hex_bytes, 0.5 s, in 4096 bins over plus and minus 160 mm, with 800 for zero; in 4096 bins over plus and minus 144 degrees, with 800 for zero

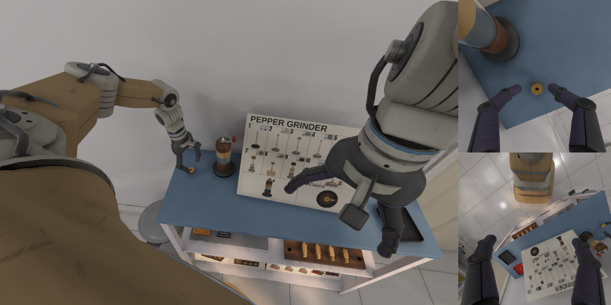R 156 307 140, 0 100 0, -75 0 66, 126, tips 0 -74 146, 0 74 147. L -141 658 507, 19 98 -8, -50 3 -87, 44, tips 0 31 146, 0 -30 147. Base. Head 41 49. Camera 713, 0 76 65, 100 0 0

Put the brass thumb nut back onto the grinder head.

80C8037FE80080080000080080080080080080078482F8417EC789891A40800800800800800800800800800800800
